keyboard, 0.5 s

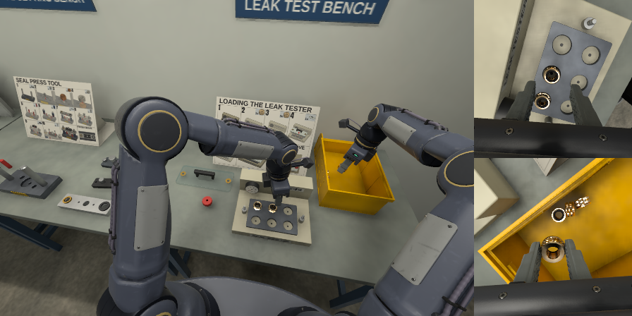R 389 555 467, -14 99 3, 67 7 74, 30. L 131 577 359, 10 100 -1, 7 -2 -100, 44. Base. Camera 702, 0 74 68, 100 0 0

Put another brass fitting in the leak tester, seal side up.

R> a75 r86 s39 i5 e2 j35 x30 L> d3 r54 i3 e21 l24
